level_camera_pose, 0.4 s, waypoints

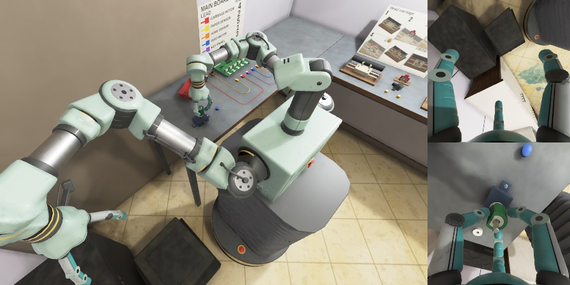R -72 697 698, 0 100 0, 68 0 -73, 37, tips 0 -27 147, 23 13 146, -23 13 146. L -296 509 82, 0 100 0, 73 0 68, 142, tips 0 82 147, 71 -41 147, -71 -41 147. Base. Camera 787, -1 81 58, 100 1 0
R482674425500600500568500427037t500500500i500500500m500500500 L426627270500600500573500568142t500500500i500500500m500500500 B500500500

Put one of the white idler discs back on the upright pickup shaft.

R478662421500600500568500427045t500496500i504502500m496502500
